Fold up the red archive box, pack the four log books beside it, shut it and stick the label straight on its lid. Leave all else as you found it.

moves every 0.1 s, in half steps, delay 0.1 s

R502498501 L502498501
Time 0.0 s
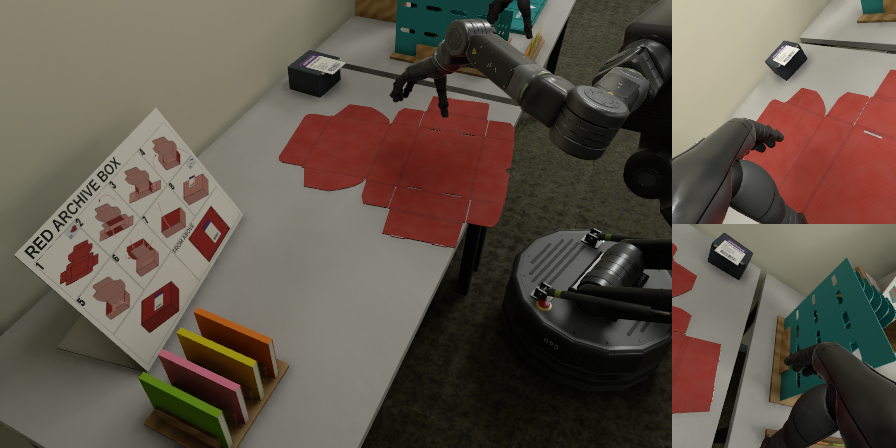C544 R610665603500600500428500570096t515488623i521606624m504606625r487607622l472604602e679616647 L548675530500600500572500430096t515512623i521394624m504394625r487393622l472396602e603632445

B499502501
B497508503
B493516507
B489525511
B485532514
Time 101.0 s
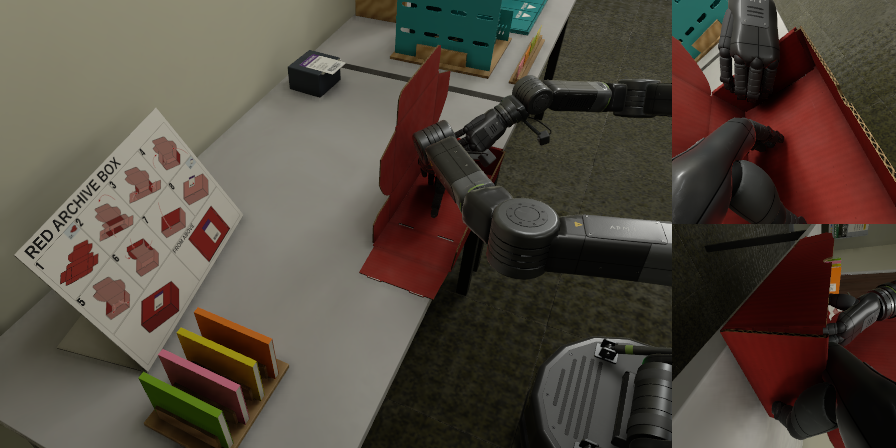C544 R569709526437570533451497413004t514538623i521556623m503558624r488559621l473559609e681690554 L555711489495599490472489405096t515512623i521396625m504393625r488393622l472395602e569653399

hold
hold
Rt504522491i499491497m501495498l500499500
R501536498t501508497i500497499m500498499r500499500
Rt500499500i500501500m500501500r500501500l500501500
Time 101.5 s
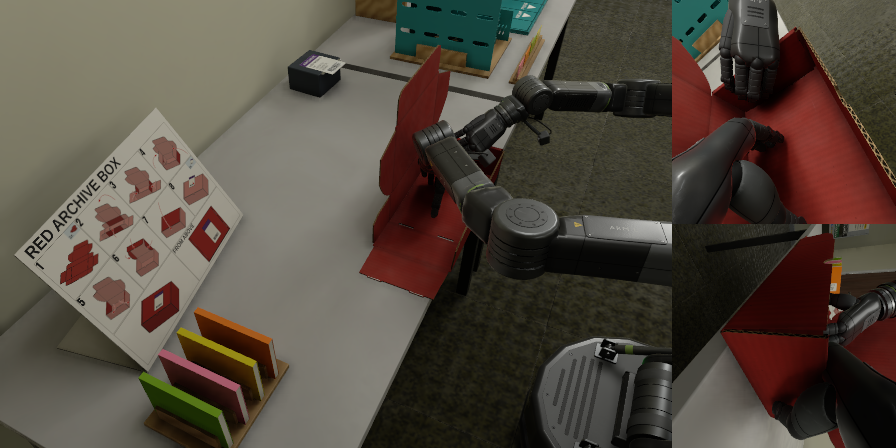C544 R569710526437570533451497413004t513538623i521556623m504558624r488559621l473559609e681690554 L555711489496599490472489405096t515512623i521396625m504393625r488393622l472395602e569653399

R500536500t500499500r500502500l500502500
Rt501500500i500502500m500502500 Lm500495500
hold
Ri500499500
Lm500496500
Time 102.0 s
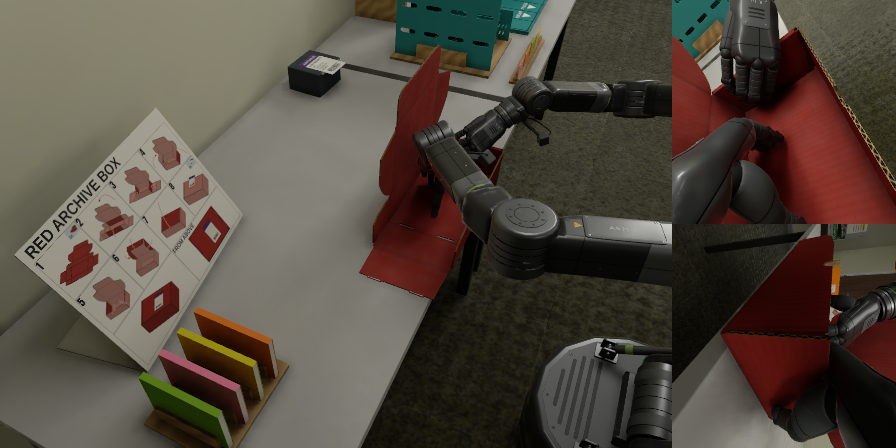C544 R568710525436570532452496412010t513533623i521557624m504560624r488561621l473561609e681690554 L555711489496599490472489405096t515512623i521396625m504393625r488393622l472395602e569653399

Rt501503499
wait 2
Rt501504499 Lm500497501
Rt501504498
hold
Rt501505498
hold
Rt501505499
Lm500497501
Rt501506499 Lm501497502
hold
Rt502507498
hold
Rt502508498
Rt502508497
Lm500497500
Rt502508497
Rt502509497
L503516497t500490502i500504501m500503501r500504500l500503502
R502536501 L503500497t500484502i500509501m500510501r500510500l501507504
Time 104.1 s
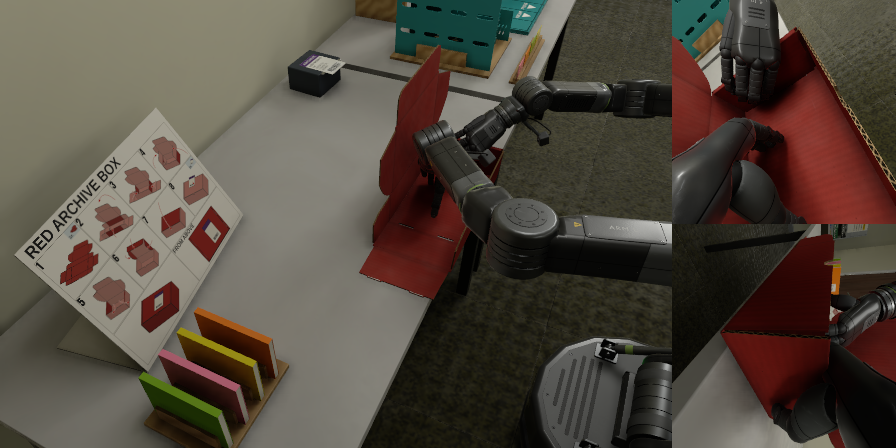C544 R568710525436570533451497413008t514535622i521556624m504560624r488561621l473561609e681690554 L555711489496599490472489405096t515512623i521396625m504393625r488393622l472395602e569653399

Rt502510497 L502476496t500484501i500510500m500512500r500511500l501509505
L500442496t500488500m501512500r500511500l501509504e501460507
L496410494496498500500t499489500i500502498m500510500r500511500l500509503e503446499
Rt502510496 L493396484498494499500t499487500i500506499m500512500r500511500l500508502e501442487
Ri500498499 L486406471500486500500t500492500i500510500m500512500r500511500l500511501e500450470
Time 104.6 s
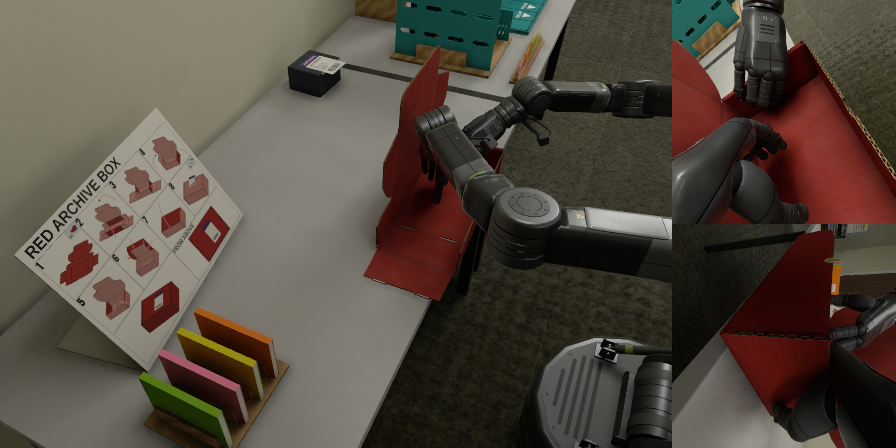C544 R568710525436570532452496413007t514537622i521557624m504560624r488561621l473561609e681690554 L554699488496599486473485405065t515489625i521409626m504409625r488411622l473410609e569644399

L479440452500476500500t500496500i500511500m500512500r500512500l500512500e497466445
L472474437500466500500t500498500i500511500m500507500r500505500l500505500e496476431
L470500431503460499500t500498500i500505500m500505500r500505500l500503500
Ri500497499 L470502431503460499500t500501500i500501500m500501500
L470506431502460501500t501491498i500505499m500504499l500502500
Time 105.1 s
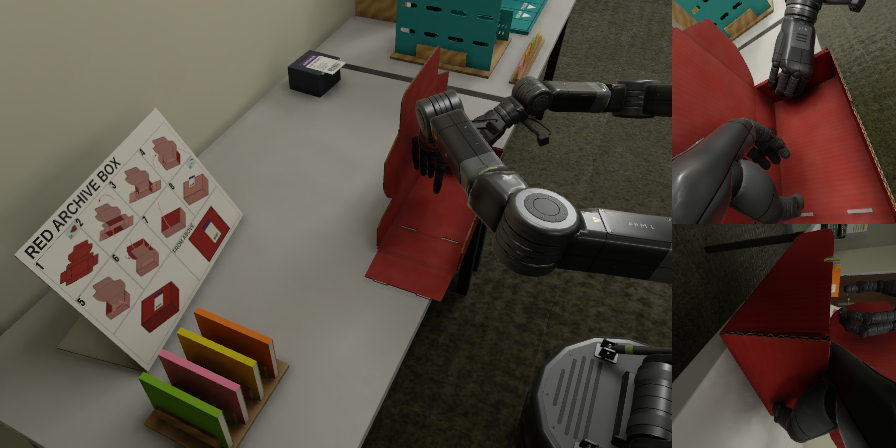C544 R568710525436570532452496413007t514537622i521557624m504560624r488561621l473561609e681690554 L550689477499599486494486401044t515482625i521424626m504423625r488423622l473421609e569639386

L470504431502460501500t500500499i500501500m500501500
Rt503509497 L470506431502460501500t501492499i500505499m500503500
L469506433503460499500t500503501i500499500m500500501e512488438
Ri499496499 L469506433502460501500e514492439
L468506437502460501500e515496443
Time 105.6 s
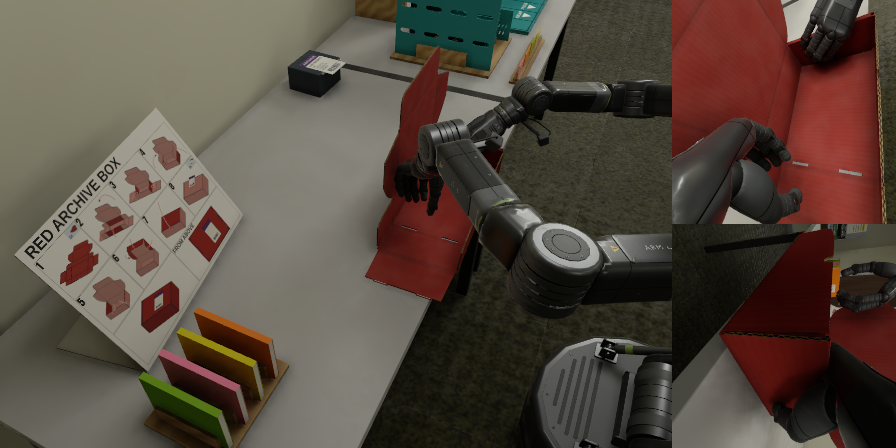C544 R568710525436570532452496412007t514537622i521557623m504560624r488561621l473561609e681690554 L542690460503599489527488405035t516477624i521427625m504426625r488425622l473423609e570637368

L466510445500460500500e511502457
Rt502509497 L463512459499460497500e508498475
L461516473497460497500e502500496
Ri500496499 L455522488497460497500e497498514
L454530501495460496500
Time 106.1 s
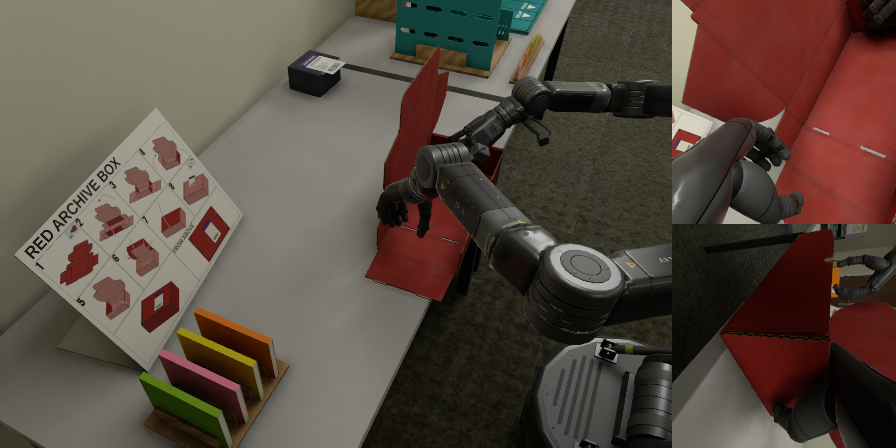C544 R568710525436570532452496412007t514537622i521557624m504560624r488561621l473561609e681690554 L534693447507599491558488419040t515480624i521425625m504425626r488425622l473423609e573637360

L452530511493462495500
Ri500496498 L451530514493462495500
L449534518493462495500
L452540517495462496500
Rt503509497 L460546518495468496500
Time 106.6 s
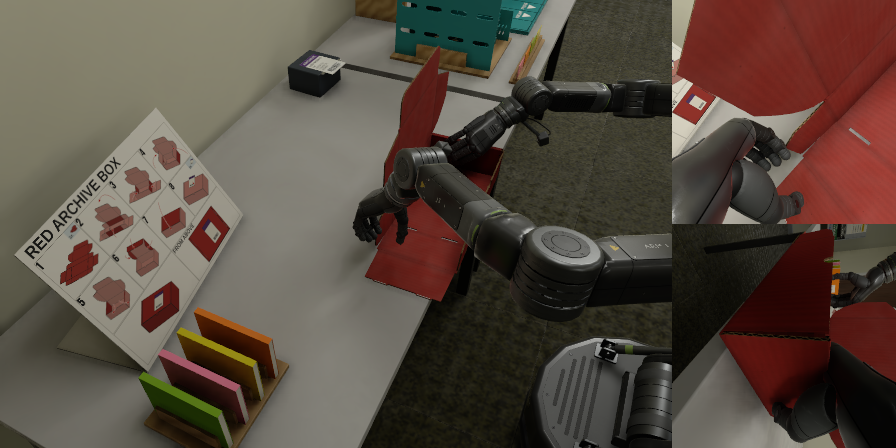C544 R568710525436570532452496412007t514536622i521556623m504560624r488561621l473561609e681690554 L522700449515598490580482443040t515480624i521426625m504425626r488425622l473423609e570638370

L476548512496480498500
L492546510e495518522
L500536504e499510508
L503524503
L502510501
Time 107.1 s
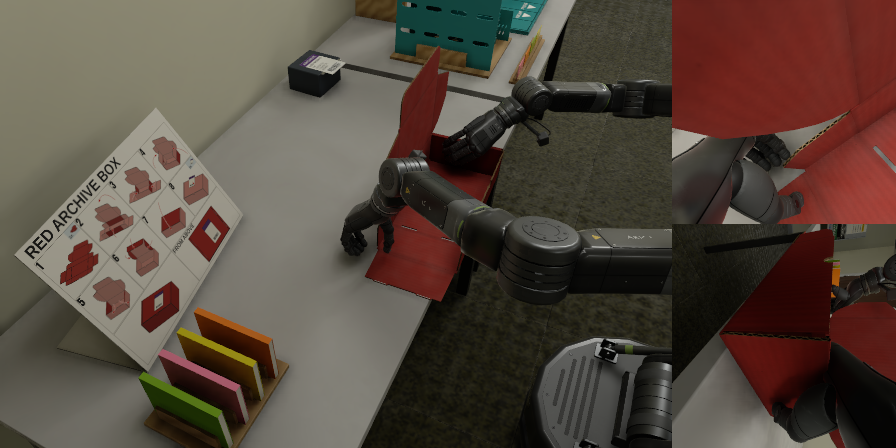C544 R568710525436570532452496412007t514536622i521556623m504560624r488561621l473561609e681690554 L517711452519598490587479456040t515480624i521425625m504425626r488425622l473423609e568643379

hold
hold
R502532505504498502500t502499501i500504501m500499501r499498501l500496500 L503502499i501500500m500500499
R500528504502498496500t501496502i500505502m500498501r499497501l500495500 L505502498
R498524506499498491500t501495502i500505502m500497501r500496500l500497500 L509502495501498498500
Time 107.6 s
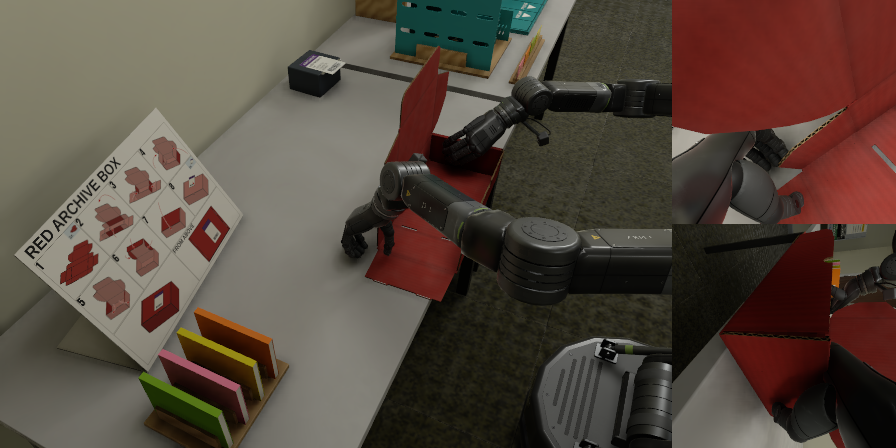C544 R568710525437571532452496412007t514536622i521557624m504560624r488561621l473560609e681690554 L517712452518598491588480456040t515480624i521426625m504426625r488425622l473423609e568643379

R497518507499498491500m500496500r500494500l500501500 L509502495
R496512509497498490500m500495500 L509502495
R497506507497498490500i500501500m501495500r500501500 L509502493498498499500i500501501
R495502507496498490500t500502500i500499500m501500500r500498499l500499500 L512502492
R498498504495498487500t501507498i500496499m500500499 L512502492498498499500
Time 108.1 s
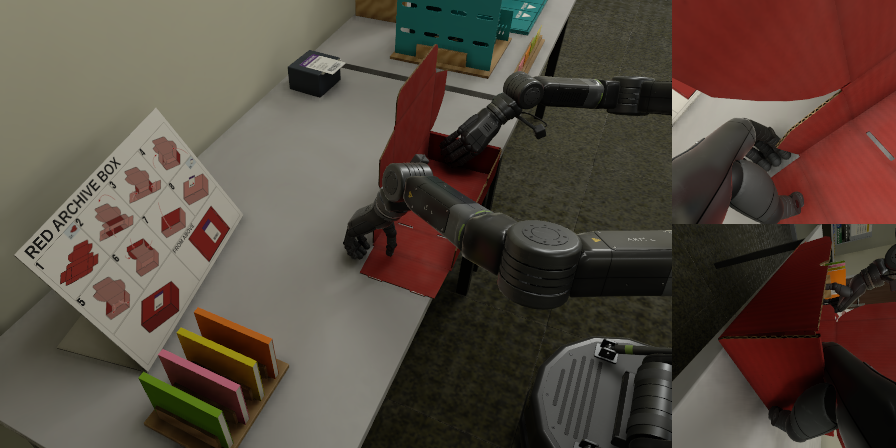C544 R568711526444578528454498411012t515531624i521562626m504554625r487555622l472559609e677688553 L518712451518598492588480457040t515480624i522425625m504426625r488425622l473423609e569642376

R497492501495498487500t501510498i500495499r500499500 L512502492
R497490501493498486500m500498499r501499500l500499500 L510502491500498500500i499500500
R497490501493498486500i500498499m500497499r501498499 L510502491
R498490499493498486500i500498499 L512502492498498499500
R503492497m500496499l500499500 L515502491
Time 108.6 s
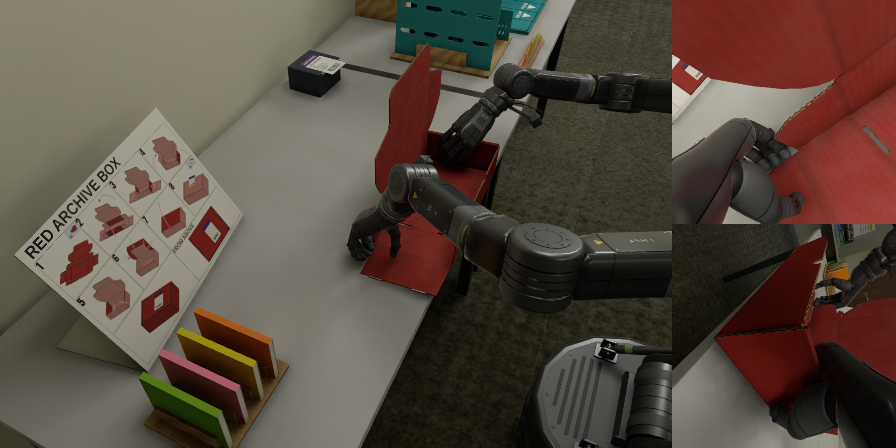C544 R567711526452585522455498411007t515534624i521557624m504556625r488556622l472558609e672685553 L520712450518598492589480459040t515480624i521426626m504426625r488425622l473423609e569642374

R508496497 L517502490
R513498495 L519504491i500501499
R513500495t501508498l501499500 L519504491
L514502493501500498500
hold
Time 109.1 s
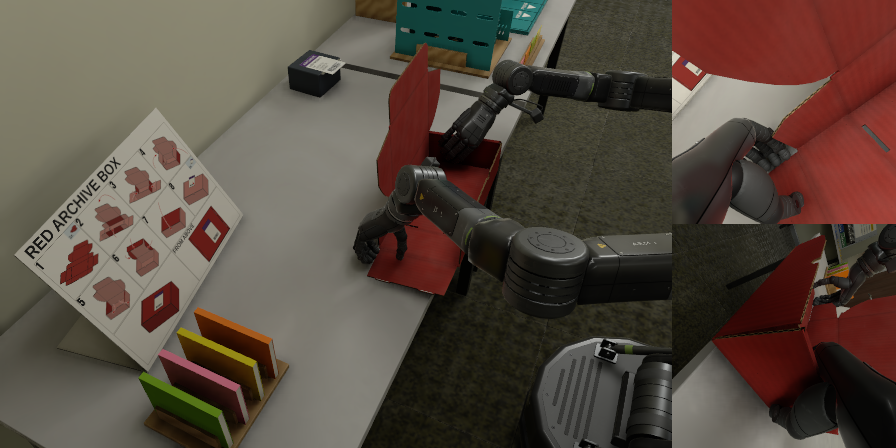C544 R569710525455587520456498410007t515534624i521556624m504555626r488556622l472557609e672684553 L524712448518598491589480459040t515480624i521426625m504426625r488425622l473423609e569641372

Rm501496498
R503498499 Li501501500
hold
hold
Rt500504499m500498499r500499500 L499500497i500500501
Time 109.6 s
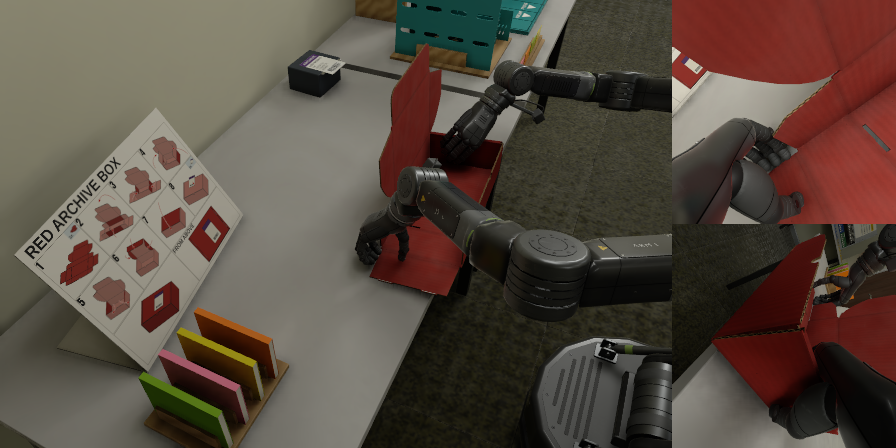C544 R569710525455587520456498410006t515534624i521556624m504555625r488556622l473556609e672684553 L524712447519598492589480459040t515480624i521426625m504426625r488425622l473423609e570641371

Rt499500500m499500500r500499500 L495498496
R500500500t500499500i500501500m500501500r500501500l500501500 L493496495
R500498500499500497500t500499500i500502500m500502500r500502500l500502500 L492492492
R502490501498500495500t500498500i500503500m501503500r500503500l500503500 L493474491
R503478499496500490500t500498500i500504501m500503500r500503500l500504500 L496454488500502500500e504480491
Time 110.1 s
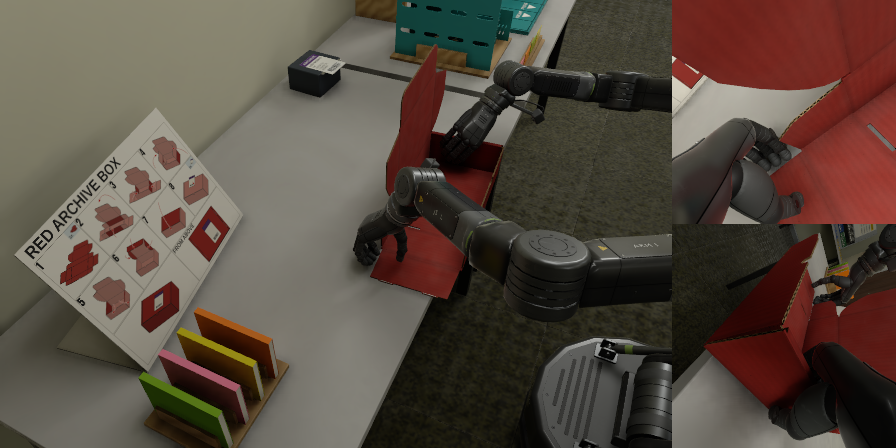C544 R569710525456588520456498410010t515531625i521557624m504557626r488557622l473557609e672684553 L523712447519598492589479459040t515480624i521426626m504426625r488425622l473423609e570641371

R504474500495500487500t500493500i500510501m500511500r500508499l499512500 L509442482503514503500e509472473
R504472500495498487500i500510501m500511500r500509499 L521446476505528504500e515478454
R504474500495498487500i500506501r500509500l500508500 L528454475507536505500e517490444
R503472499495500487500i500502501m500503500l501504500 L529462477507538505500
R502474501493500486500 L529470477507540505500
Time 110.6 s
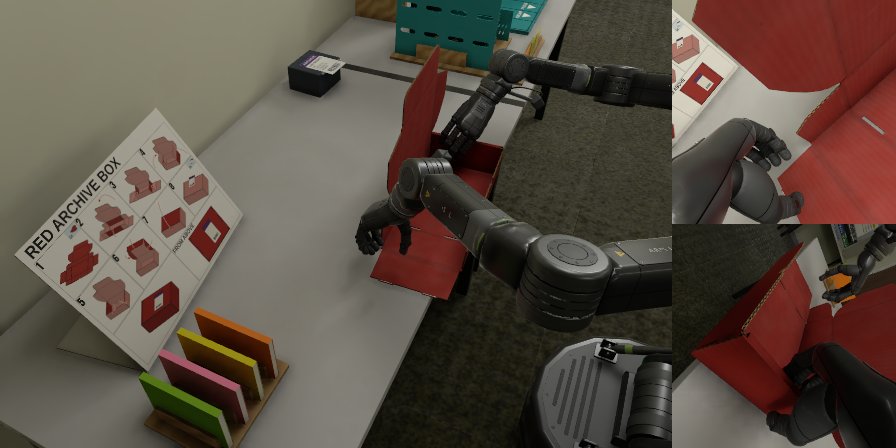C544 R570705525464592516457499410028t515525625i521568625m504569626r488568621l472570610e668680553 L525700442515599492582483446040t515480624i521426626m504426625r488425622l473423609e572637362

R501468503493500486500i500501500 L528466479508540506500
R504470502493498484500 L531466478508540506500
R504470500493500484500 L531466478507540505500
R504470500493500484500 L531466478507540505500
R502472501493500484500 L528468479507540505500
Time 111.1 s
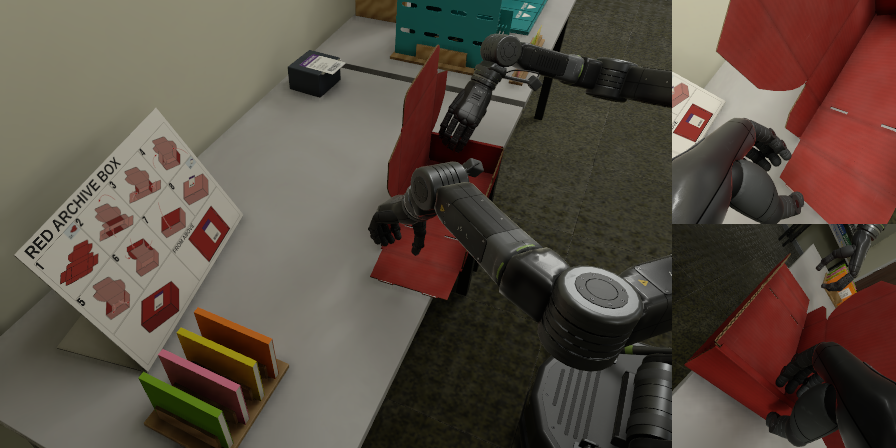C544 R570698525476597510457499410030t515524625i521569625m504569626r488570622l473572610e662675552 L532693437508600494560490421040t515480624i521426626m504426625r488425622l473423609e577638350

R502470501493500484500 L531468478507540505500
R503472499493500484500 L529466477507540505500
R503470499493500484500 L529466477508540506500
R503472499493500486500 L528468479507538505500e514502477
R502482501496500490500 L519480486505524504500
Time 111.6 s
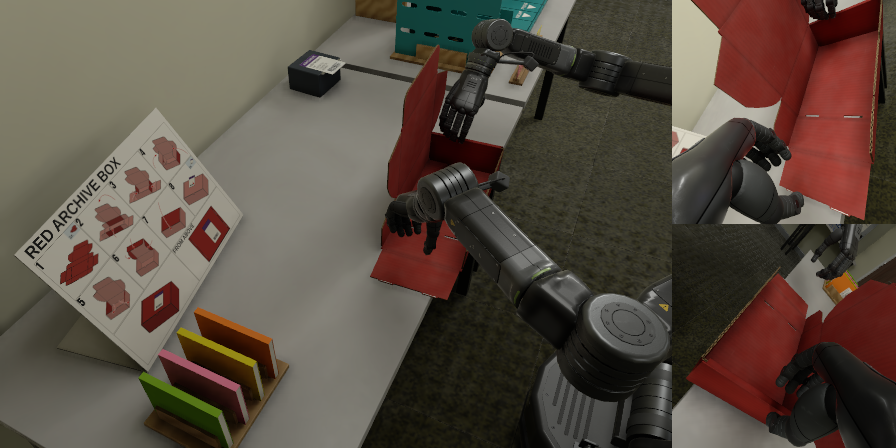C544 R571692525489599505457500410030t515524625i521569625m504569626r488570622l473572610e655670550 L538685432501600498530498405040t515480624i521426626m504426625r488425622l473423609e581640341

L510488496502510501500
hold
L502498501
hold
hold
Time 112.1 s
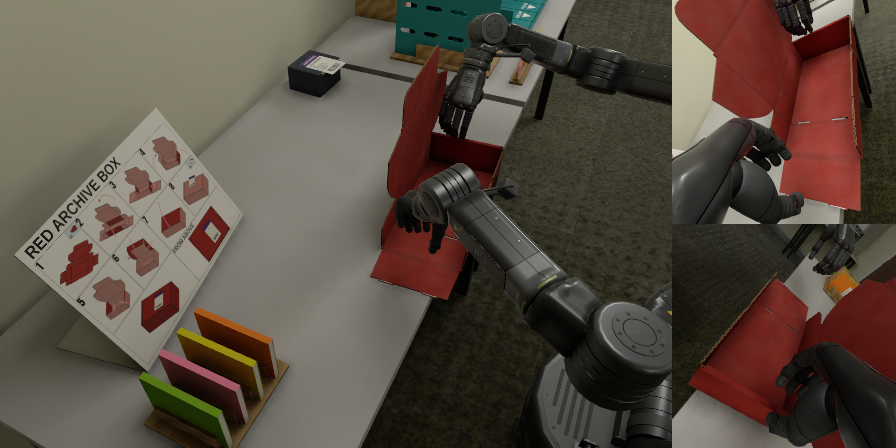C544 R571690525494600503457500410030t515524625i521569625m504569626r488570622l473572610e653668549 L540683430500600500520500402040t515480624i521426626m504426625r488425622l473423609e582640339

R504496502
R506496502
R507496503
hold
hold
hold
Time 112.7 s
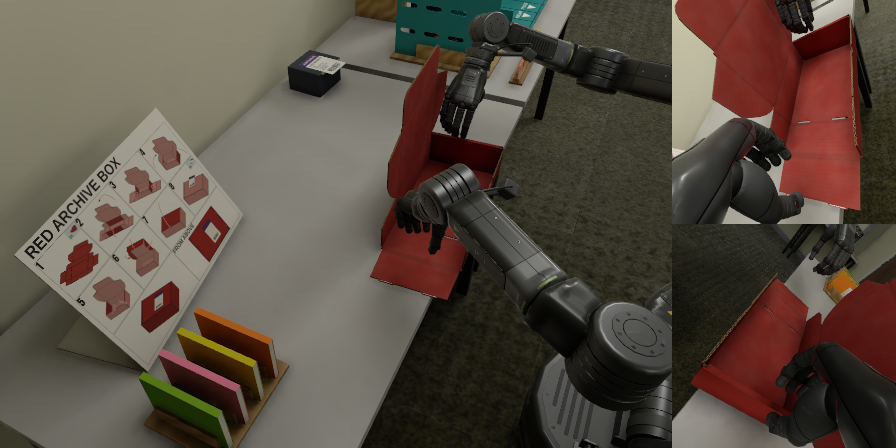C544 R572689525494600503457500410030t515524625i521569625m504569626r488570622l473572610e654668550 L540683430500600500520500402040t515480624i521426626m504426625r488425622l473423609e582640339

Lt501500500i500498500m500500501
Lt521489500i500486500m500493502r499498500
Lt544469490i502463494m500474504r498483501l498494499
Lt549449473i504443479m500441491r497460496l495484497
Lt527439459i505450473m500440482r496446484l490466486
Lt498446459i503475483m500454474r497457481l490464480
Lt486467475i501491492r498473481l494476482
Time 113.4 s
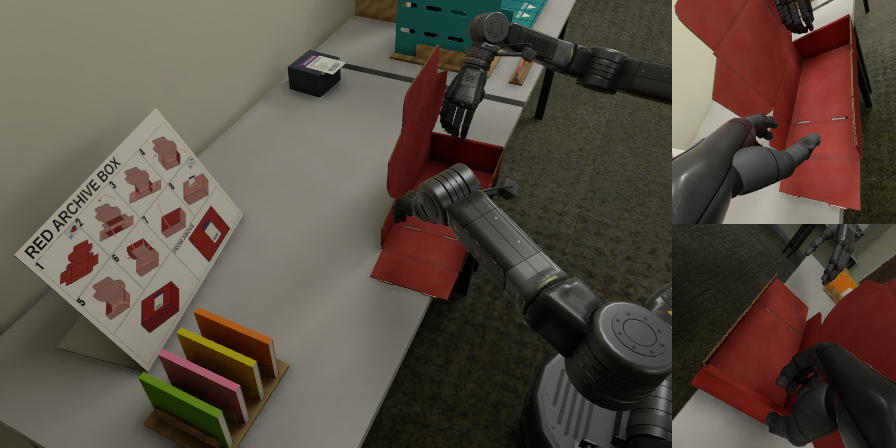C544 R572689525494600503457500410030t515524625i521569625m504569626r488570622l473572610e654668550 L540683430500600500520500402047t572430599i525368608m504368620r484384618l467403605e582640339

Lt488486491i501495495r499488490l498490490
Lt493495497r500494494l499496495
R496496488503502499500 L494502500t496498500r500497497
R481492456508508492500 L469514496500502500500
R465490421510514487500 L444526494t497499501
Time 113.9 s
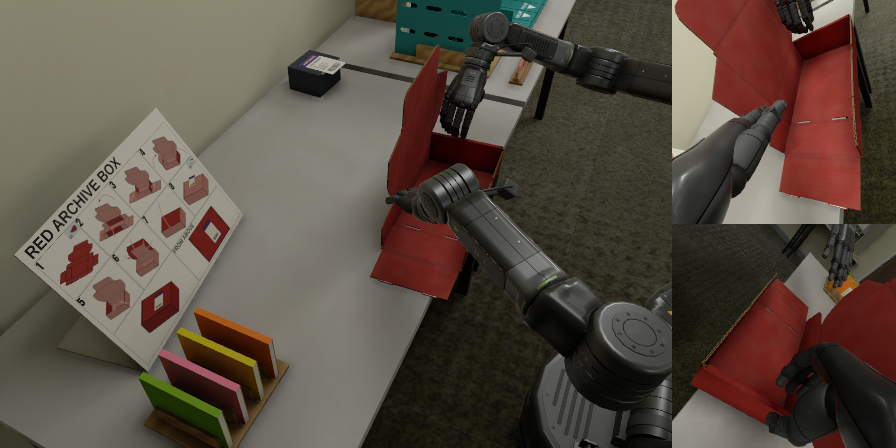C544 R572689525494600503456500410030t515524625i521569625m504569626r488570622l473572610e653668549 L540683430500600500520500402030t557396574i527357597m504347602r482356598l460378586e582640339

R456492402513518484500e434470451 L432534492500502500500
R458508407513518484500 L430534491t499500500
R472542432509512489500 L430532491499502502500t502500500
R486576460504506495500 L431532493t501500500
R496598483501502498500 L432534498499502502500e478514547
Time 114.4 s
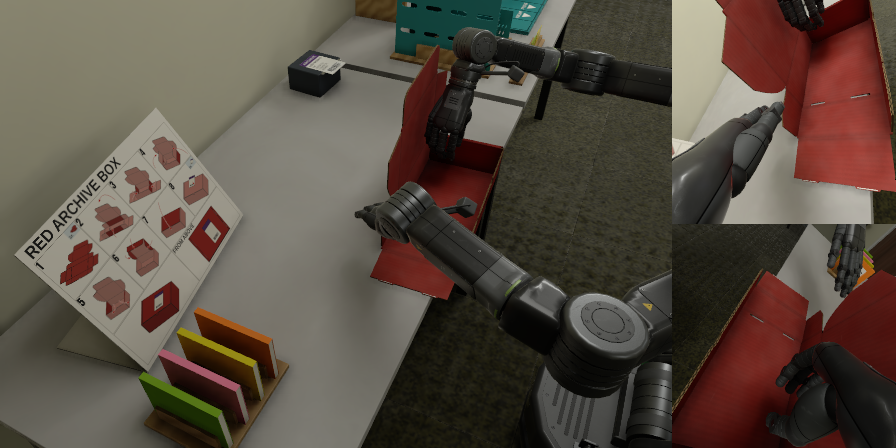C544 R563691505508599513447515417030t515524625i521569625m504569626r488570622l473572610e640664539 L524691428501600500518500402029t555396575i527356597m504347602r482355597l460378585e577644347

R499594491 L436540502t499500500
R500570496 L446548506t497499500
R502544496 L458558513t501500500
R503528499 L469564522t501500500
R504522502 L479560524
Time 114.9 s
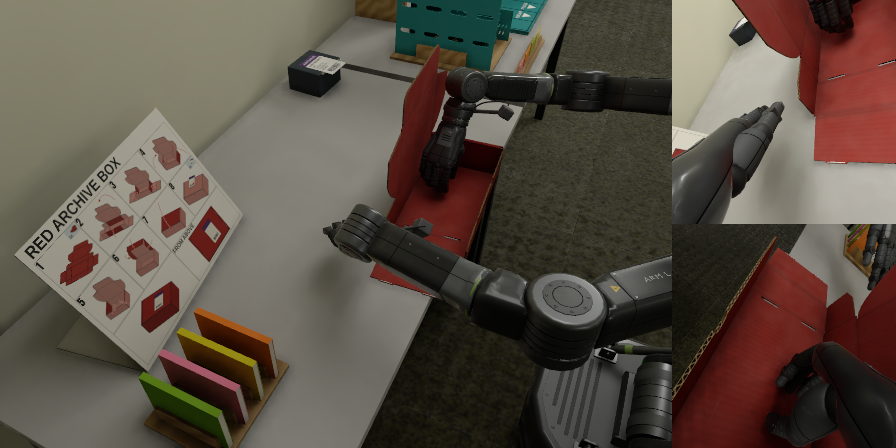C544 R562711502509599513446516417030t515524625i521569625m504569626r488570622l473572610e641673536 L509702429501600500517500402029t555396575i527356597m504347602r482355597l460378585e572649359

R503514503 L491536518t499500500
hold
hold
Rm499502500 Lt501500500
Ri499503501
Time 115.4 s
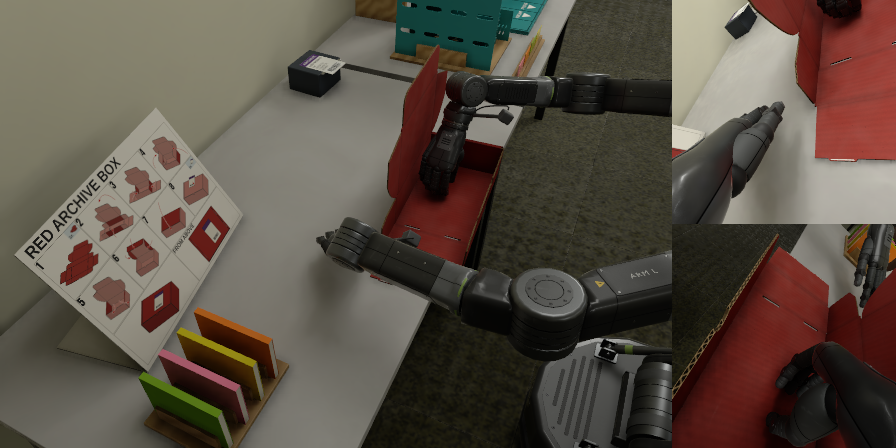C544 R561712502508599512446514417028t515524625i521567625m504568625r488570622l473572610e641675536 L506711432500600500517500402030t555396575i527356597m504347602r482355597l460378585e570654365

Ri499504502
Rm500502501
Ri500505502 L501496503t501500500
Ri500506501
Lt499500500
Ri500507501m501500500 Lt497499500
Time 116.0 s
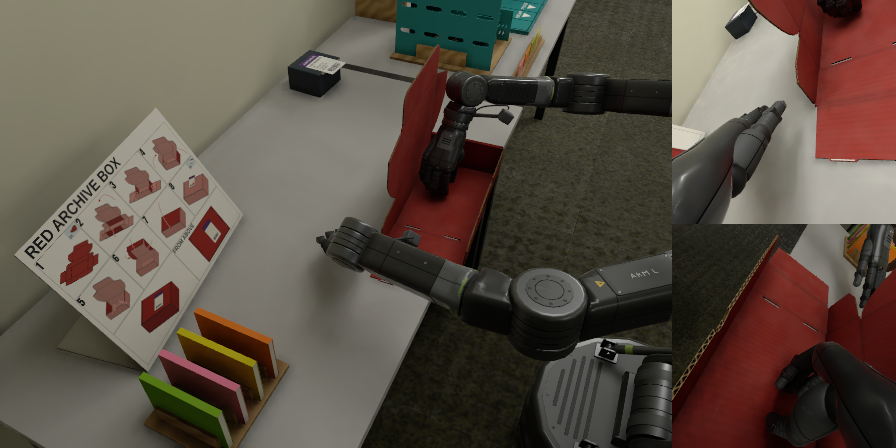C544 R561712502508599512446514417029t515524625i521567625m504570625r488570622l473572610e641675536 L506711432500600500517500402030t557397574i527356597m504347602r482355597l460378585e570654365

hold
L501496503t499499500
Ri500508502m500500501 L509500521t501500500
L519506544e494496519
Ri499509502m499500501 L531508550500502500500t501500500
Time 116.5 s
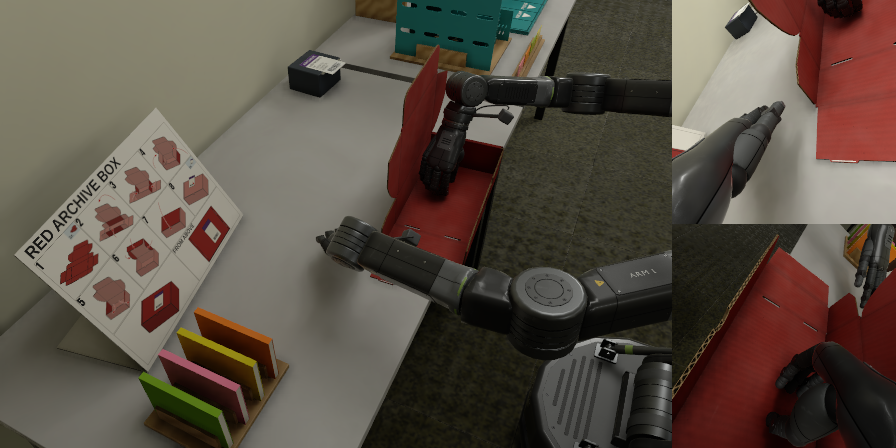C544 R561712502508599512446514417029t515524625i521567625m505569625r488570622l473572610e641675536 L506711433500600500518500402029t555396574i527356597m504347602r482355597l460378585e570654365

L538504535500506500500t502501500
L548502505498508499500t499500500
Ri500509501 L561500482498510499500
Ri500510501 L572496473498512499500t499500500
L573494476497516501500t501500500e518486445
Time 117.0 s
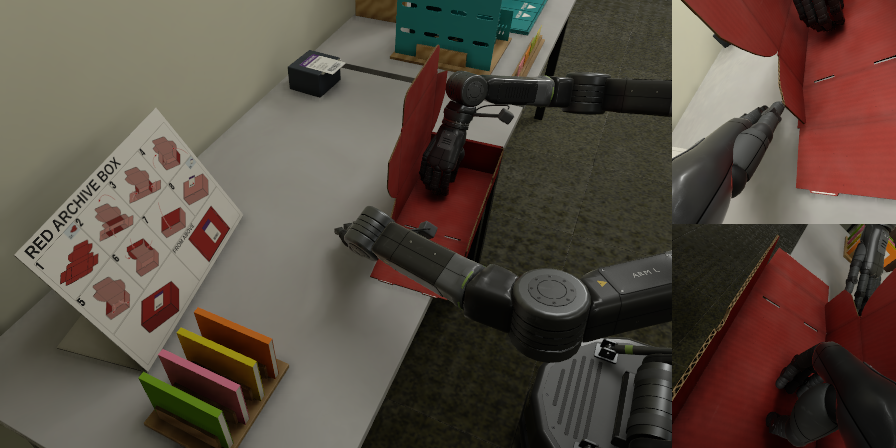C544 R561712502508599512446514417029t515524625i521567625m504569625r488570622l473572610e641675536 L518712437500600499512499401029t553396574i527356597m504347602r482355597l460378585e572653358

L569490485496524500500t502501500
Ri500511501m500501500 L561488493494532500500t501500500i500501501
L552488506492538499500
L545488521492540499500i501501500
Ri500511502 L539488536496542500500i502499498
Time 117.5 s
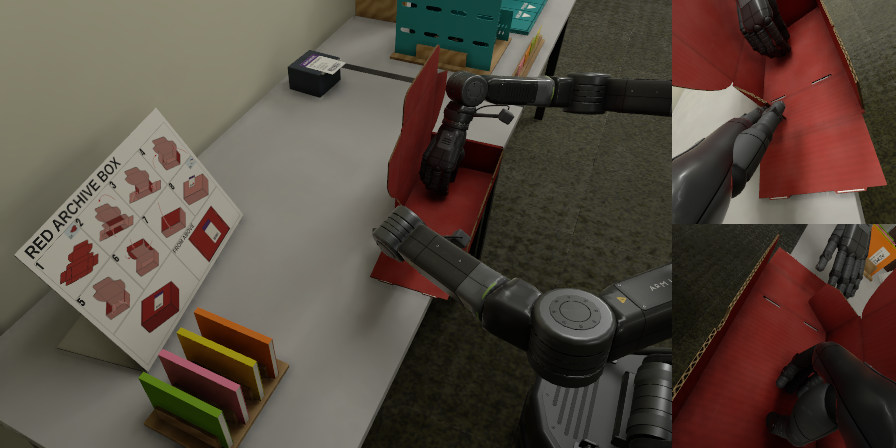C544 R561712502508599512446514417030t515524625i521568625m504570625r488570622l473572610e641675536 L531711434499600495492495400029t556396574i526357598m504347602r482355597l460378585e574651354

L534492544498542499500t501500500
Rm500500501 L530500553503538499500
Ri500511502 L528506563508534497500t499500500m501499499e483512558
L535512568510522496500t497499500i499500500m502499498e487512549
Ri500512502 L538514565509502495500m501499499e494510530
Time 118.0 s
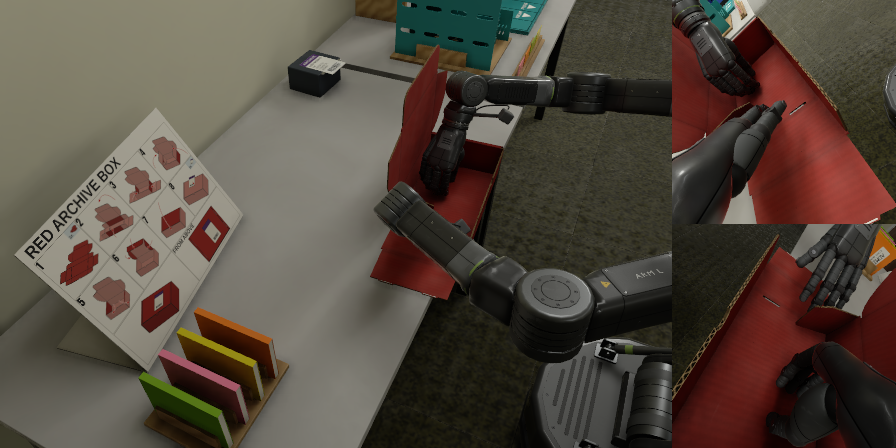C544 R561712502508599512446514417030t515524625i521569625m504570625r488570622l473572610e641675536 L539710446498600496459495409030t557397574i527357596m504347603r482355597l460378585e570652364

L540514562505484498500t499499500e497506518
L532510559503472499500e497498514
L521504543502476501500
L510500523500486500500
Lt500500501
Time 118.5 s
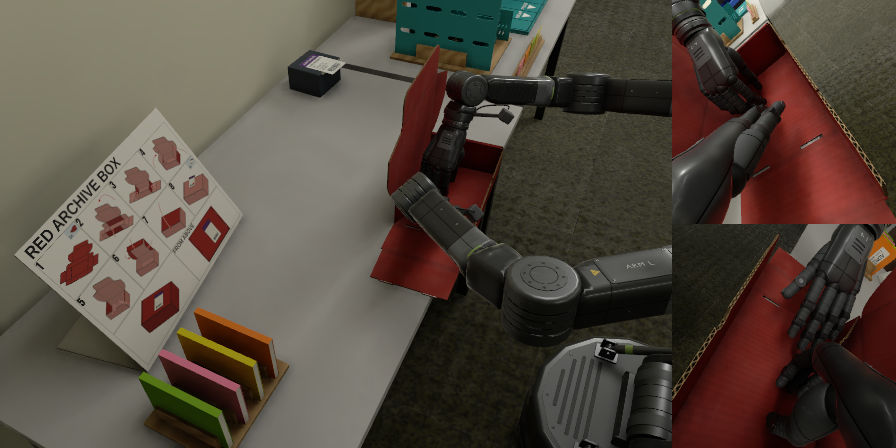C544 R562712502508599512446514417030t515524625i521569625m504570625r488570622l473572610e641675536 L547713460500600500469500405030t556396574i526357596m505346602r482355597l460378585e569653370

hold
Ri500512502
hold
Lt500500499
Rm500499500 L498500499
hold
